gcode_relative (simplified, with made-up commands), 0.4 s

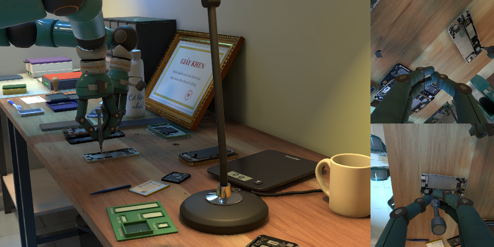R 510 -83 70, 1 0 -100, 99 11 1, 3, tips 0 -10 145, 12 9 146, -12 13 145. L 580 45 54, -29 -12 -95, -70 -65 29, 0, tips 0 6 145, 12 -4 146, -12 -3 146. Base. Camera 172 -1256 391, 43 87 -25, 90 -45 -2

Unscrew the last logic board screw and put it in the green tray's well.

T1 G91 G1 X3.5 Y1.2 Z-0.4 A0.3 B0.1 C-37.9 S0.0
T1 M100 (thumb) 0.0 1.0 -1.9
T1 M100 (middle) 0.0 -1.0 -1.0
